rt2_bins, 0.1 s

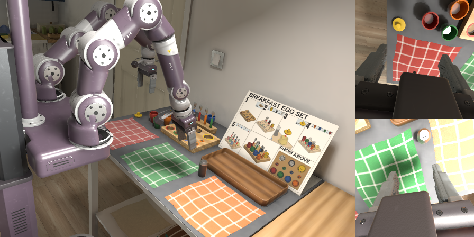R 405 -260 954, 30 -5 -95, -15 -99 0, 62. L 549 221 988, 0 0 -100, 0 -100 0, 94. Base. Camera -278 -916 1474, 63 66 -42, 76 -64 11

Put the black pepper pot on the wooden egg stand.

0 137 119 119 127 119 123 87 128 128 128 128 128 128 0 128 128 128
